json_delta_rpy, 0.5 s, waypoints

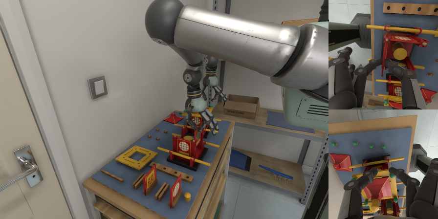R 472 -345 192, 1 0 -100, -100 0 -1, 26, tips 0 -23 145, 23 102 129, 0 21 147, -23 103 129. L 409 28 180, -14 1 -99, 99 -1 -14, 0, tips 0 10 144, 23 -77 145, 0 -6 146, -23 -78 145. Base. Camera 188 670 556, 48 -79 -39, -86 -51 -5

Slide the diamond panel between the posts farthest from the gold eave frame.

{"right": {"position": {"x": -0.1, "y": -0.1, "z": 0.0}, "grip": 0.20, "thumb": {"thumb_x": 0.0, "thumb_y": 0.1, "thumb_z": 0.1}, "index": {"index_x": 0.0, "index_y": 0.1, "index_z": 0.3}, "middle": {"middle_x": 0.0, "middle_y": -0.2, "middle_z": 0.0}, "ring": {"ring_x": 0.0, "ring_y": -0.1, "ring_z": 0.1}}, "left": {"position": {"x": 0.1, "y": 1.0, "z": -46.3}, "rotation": {"roll": -0.1, "pitch": -0.4, "yaw": -0.4}, "thumb": {"thumb_x": 0.0, "thumb_y": -18.3, "thumb_z": -9.8}, "index": {"index_x": 0.0, "index_y": -0.1, "index_z": -0.1}, "middle": {"middle_x": 0.0, "middle_y": 30.0, "middle_z": -19.0}, "ring": {"ring_x": 0.0, "ring_y": -0.5, "ring_z": -0.4}}, "base": {"forward": 0.1, "left": 0.0, "turn_left": 0.0}}
